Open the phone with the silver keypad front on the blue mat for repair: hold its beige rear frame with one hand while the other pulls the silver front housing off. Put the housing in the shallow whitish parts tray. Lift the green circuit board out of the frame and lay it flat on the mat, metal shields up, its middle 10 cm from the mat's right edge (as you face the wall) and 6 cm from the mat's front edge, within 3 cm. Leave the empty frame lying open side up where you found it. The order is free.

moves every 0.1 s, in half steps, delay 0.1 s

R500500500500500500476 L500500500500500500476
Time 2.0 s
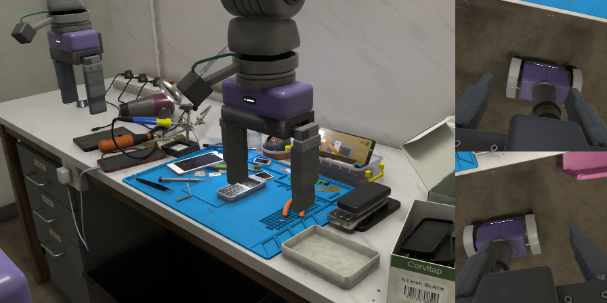C522 R507562376500600500567500426094e465460332 L432556457500600500567500426094e373457435

R499504515 L502504501502502494500
R495512537503500499500 L505510504505506487500
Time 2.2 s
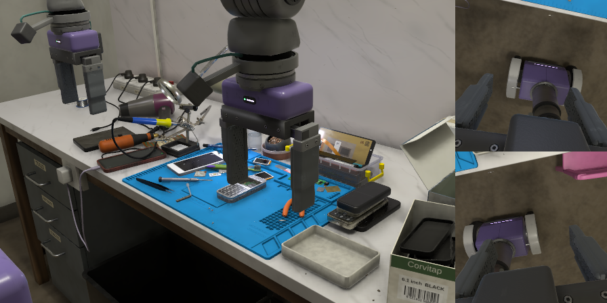C522 R507562377500600500567500426094e465460332 L432556457500600500567500426094e373457435

R492520563504500495500 L505516508510508478500
R489526583504500495500 L509518510513510471500
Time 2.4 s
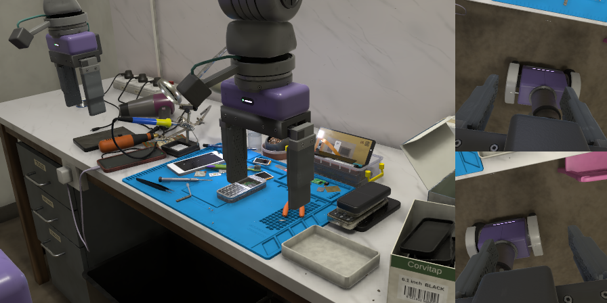C522 R506565384501600501567500426077e467462336 L433558458509600504564497423070e370456435

R489530596504500495500 L510520508512512466500
R489532602506500494500 L512520509512512466500
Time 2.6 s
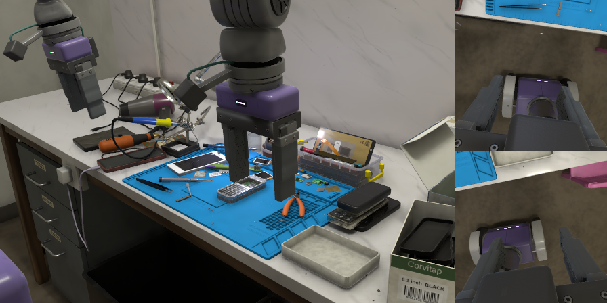C522 R505567391502600502567500426070e468463339 L434560459518598507561494421070e369456434

R488532604506500494500 L509520510514512467500
R488532604506500494500 L510520508514512467500
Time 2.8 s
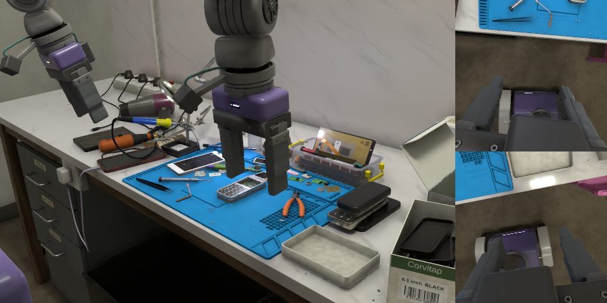C522 R504570402505600504567500426070e470466346 L435562460530595510557491418070e366455434

R489532602506498494500 L510518508514512467500
R489532602506498494500 L512518507514512467500
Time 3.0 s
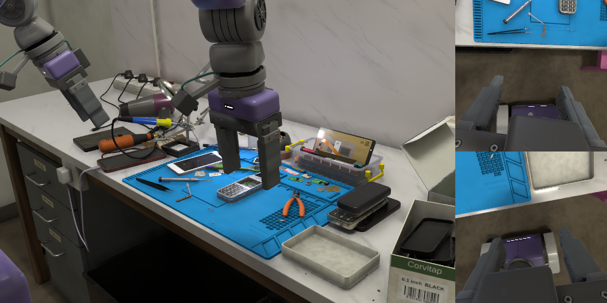C522 R502575416507600507567500426070e472471358 L436565461545588514550488414070e365456434

R489532602506500494500 L511518504512512466500
R489534602505500493500 L511516506512512466500
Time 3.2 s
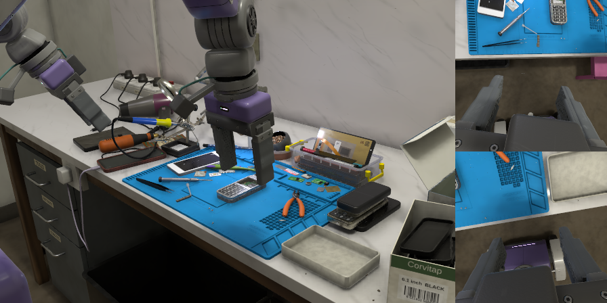C522 R502577424509599508568500426070e472473362 L437566461553583515546487412070e366456434

R487538602504500495500 L509516510514512467500
R487540602503500497500 L510516508514512467500
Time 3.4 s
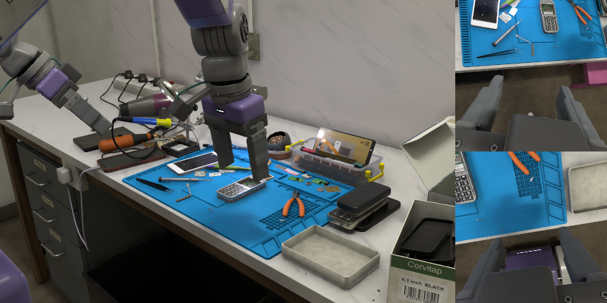C522 R500581435511599510568500426070e472478371 L438568462564575516541485410070e369457436

R488542598503500497500 L509516505514512467500
R489544596 L509514505514512467500
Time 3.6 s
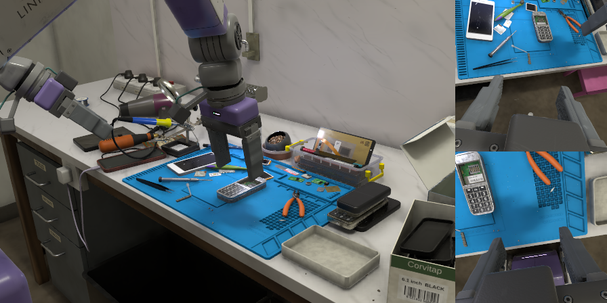C522 R499585446512599510567500426070e471484379 L439570462573566517535486407070e373459440

R488546591 L508514507514512467500e544552554
R488546585 L508514507513512464500
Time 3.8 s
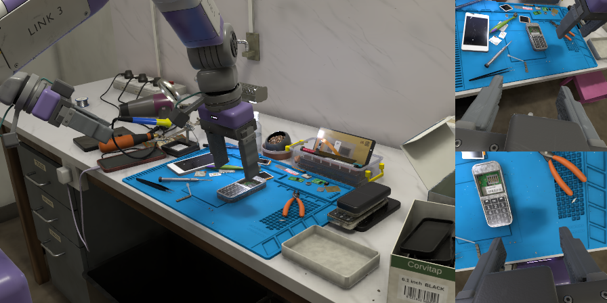C522 R498590456513599511567500426070e469492387 L440571463581556517529487405070e376464445

R489538571 L509514505513512464500
R494528551 L507512505514512467500
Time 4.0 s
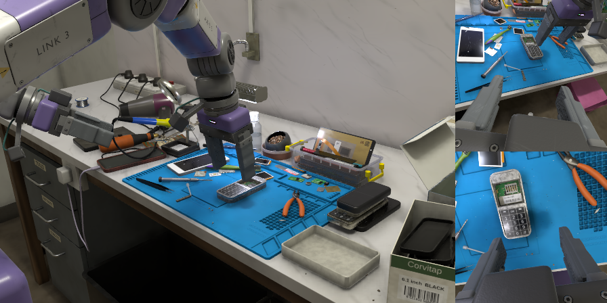C522 R496595464512599511567500426070e467501393 L441573463588545515523488403070e381470452

R497514531503500499500 L506512502514512467500
L506512502514512467500
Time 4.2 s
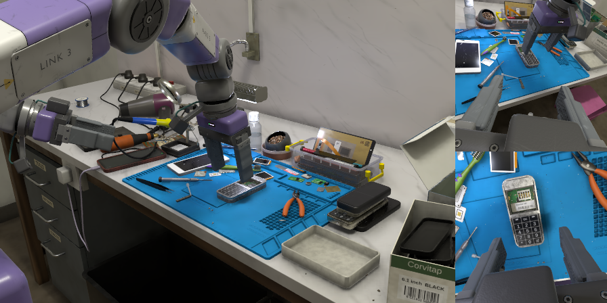C522 R496598469513599511567500426070e465508398 L441574464593533513517491402070e384478458

R499500502 L505514504512512466500
L503514503512512466500
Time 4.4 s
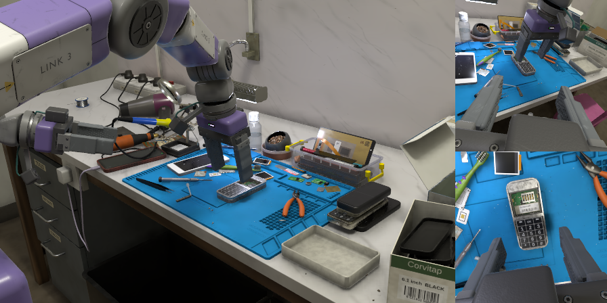C522 R496598470513598512567500426070e465510398 L442576464597521510512494401070e385487464

R500500500 L501512503510510472500
L501508503510508478500
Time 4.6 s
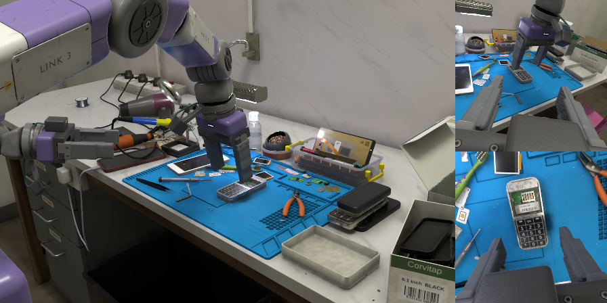C522 R496598470513598512567500426070e465510398 L442578465599509506507497400070e386496468

L502504501507504486500
hold
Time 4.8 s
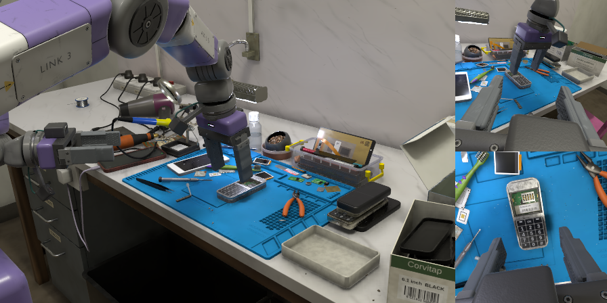C522 R496598470513598512567500426070e465510398 L442578465600501504504500400070e386504471

hold
R500504500500500500490
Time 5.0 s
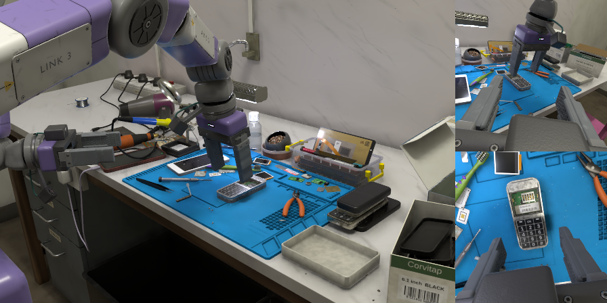C522 R496598470513598512567500426070e465510398 L442578465600500504504500400070e386504471

R498518499
R498534499
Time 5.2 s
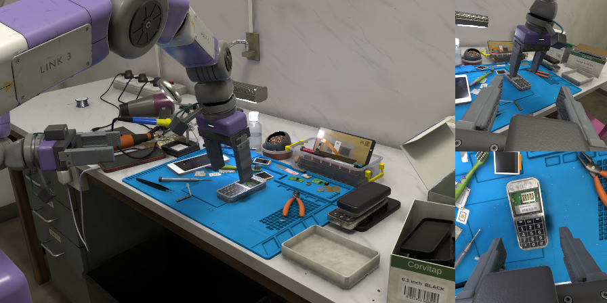C522 R496598470513598512567500426070e465510398 L442578465600500504504500400070e386504471

R498536499
R498528499
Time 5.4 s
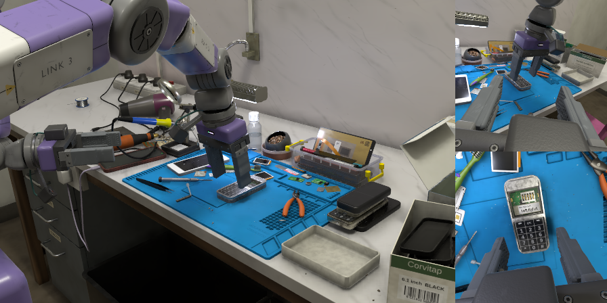C522 R495603470513598512567500426060e465512399 L442578465600500504504500400070e386504471

R498522499
R500520500
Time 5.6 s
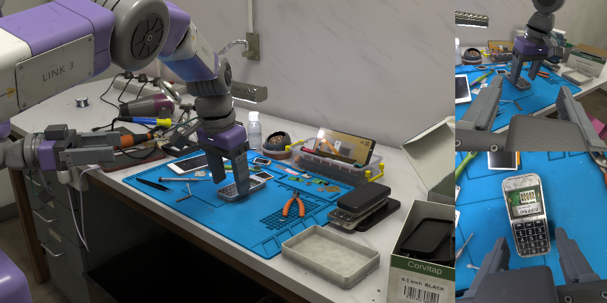C522 R495605470513598512567500426060e465514399 L442578465600500504504500400070e386504471

R502512501
hold
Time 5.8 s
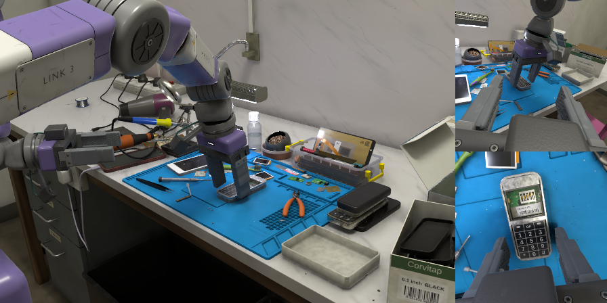C522 R495607470513598512567500426060e465515400 L442578465600500504504500400070e386504471

hold
R500500500500500500460
R500500500500500500460
R500500500500500500460
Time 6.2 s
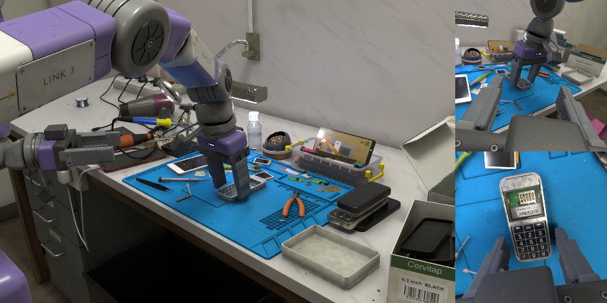C522 R495607470513598512567500426060e465516400 L442578465600500504504500400070e386504471

hold
R500500500500500500460
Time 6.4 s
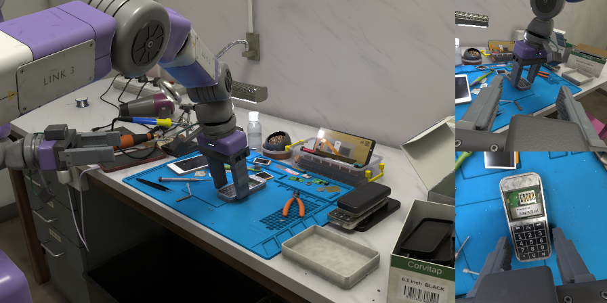C522 R495607470513598512567500426048e465516400 L442578465600500504504500400070e386504471

R500500500500500500490
R500500500500500500490
R500500500500500500490
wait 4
R500480500
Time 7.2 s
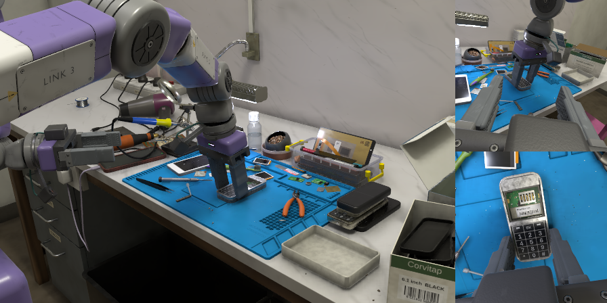C522 R495607470513598512567500426046e465516400 L442578465600500504504500400070e386504471

R498458499500502500500
R489440500500512500500
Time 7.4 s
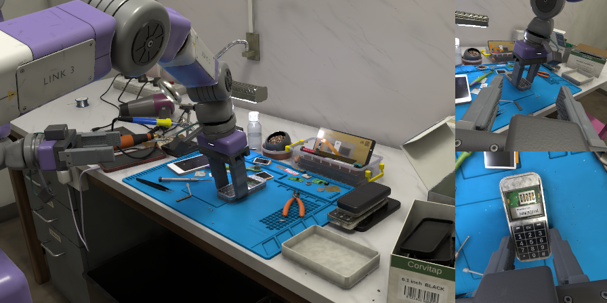C522 R495605470513598512567500426046e465512399 L442578465600500504504500400070e386504471

R478436496500522500500
R470440495500530500500
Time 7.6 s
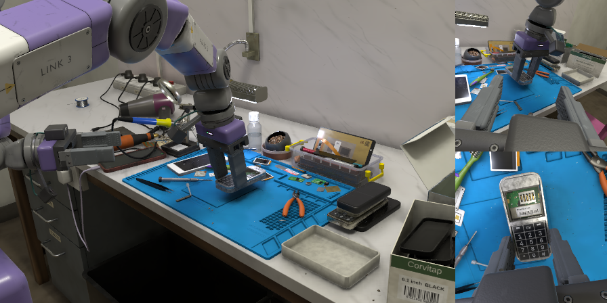C522 R494600470513598511565500424046e464510399 L442578465600500504504500400070e386504471

R464446493500534500500
R462450493500538500500e475456497
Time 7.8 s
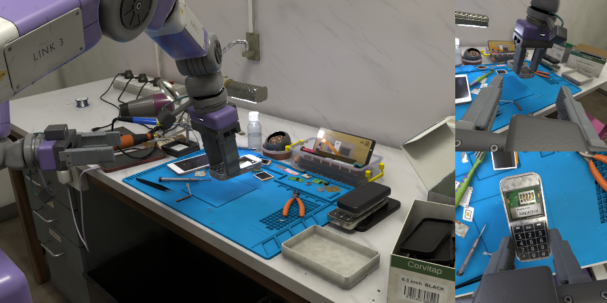C522 R491593469515598510556500417046e462504399 L442578465600500504504500400070e386504471

R460450492500538500500 L504500499
R462450493499538502500 L525500501
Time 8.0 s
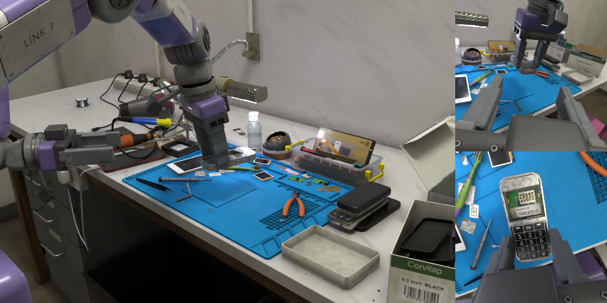C522 R487588468516598508544500410046e459499398 L442578465600500504504500400070e386504471

R462450493500538500500 L552498502
R464454493498536499500 L575496504e540496483
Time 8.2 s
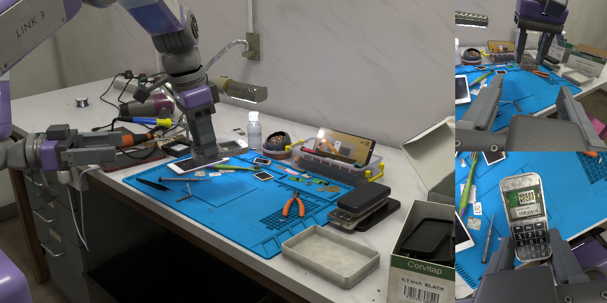C522 R483583467517598506531500405046e456494398 L444578465600500504504500400070e387504471

R466458494498532499500 L586496503
R474466495500526500500 L576496502
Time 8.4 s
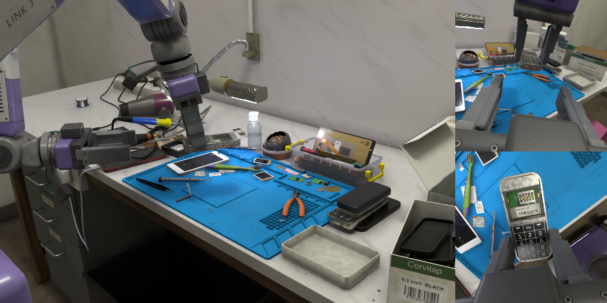C522 R479578467518598503518500402046e452491398 L452578465600500504504500400070e391503469

R482476496500518500500 L554498503
R491488497 L527498501500500500500
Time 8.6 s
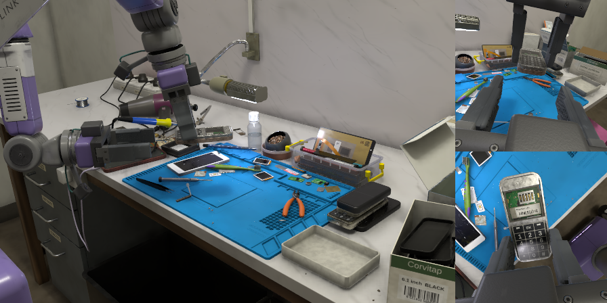C522 R476573466518598501506500400046e449488398 L462577465600500504504500400070e396503467

R496496501500502500500
L500500500
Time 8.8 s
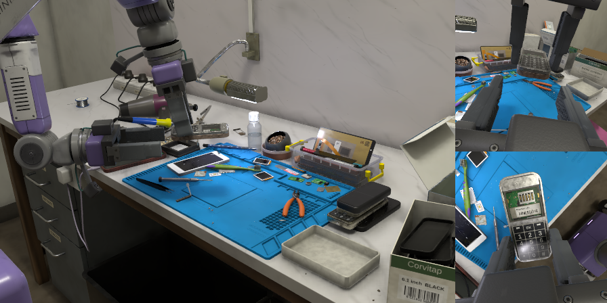C522 R475572466518598501504500400046e449487398 L464577466600500504504500400070e396503467

L500500500
L502500501500500500490
L515500501
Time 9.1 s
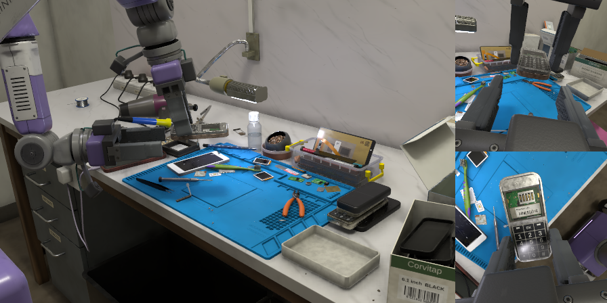C522 R475572466518598501504500400046e449487398 L464577466600500504504500400070e396503467

L530500500
L538500501
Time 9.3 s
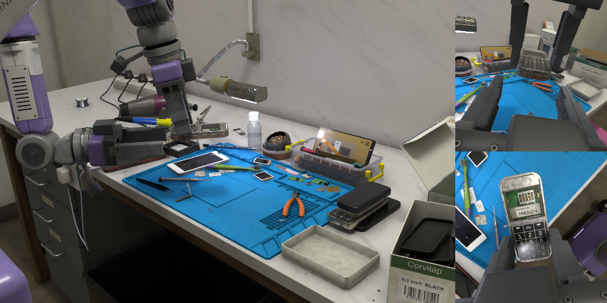C522 R475572466518598501504500400046e449487398 L466577466600500504504500400069e398503466

L538500501
L532500501
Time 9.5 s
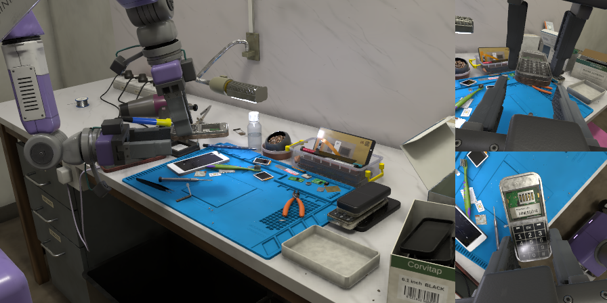C522 R475572466518598501504500400046e449487398 L469577466600500504504500400060e399503466

L523498500
L513500500
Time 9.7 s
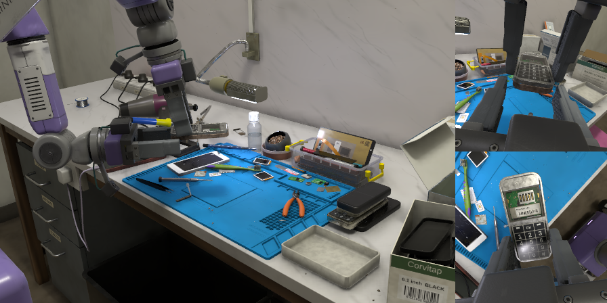C522 R475572466518598501504500400046e449487398 L473577466600500504504500400060e400504465

hold
hold
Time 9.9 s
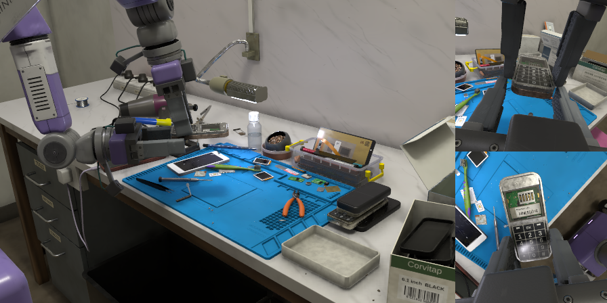C522 R475572466518598501504500400046e449487398 L475577466600500504504500400060e401504465

L500500500500500500460
L500500500500500500460
L500500500500500500460
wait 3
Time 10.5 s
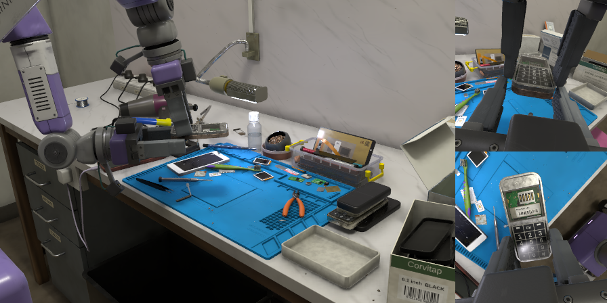C522 R475572466518598501504500400046e449487398 L475577466600500504504500400060e401504465

hold
L500500500500500500460
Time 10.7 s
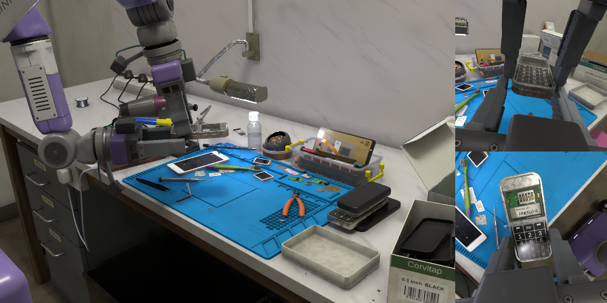C522 R475572466518598501504500400046e449487398 L475577466600500504504500400047e401504465

L500500500500500500490
L500500500500500500490
L500500500500500500490
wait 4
R500494500
R500488500
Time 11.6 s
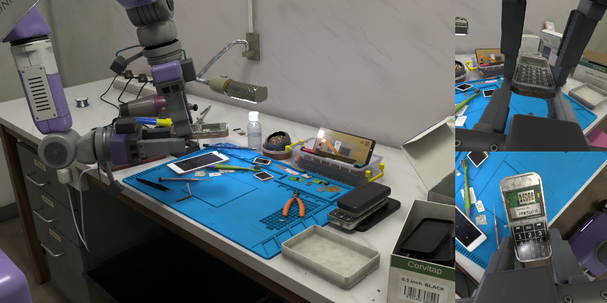C522 R475572466518598501504500400046e449487398 L475577466600500504504500400047e401504465

R500482500
R500478500
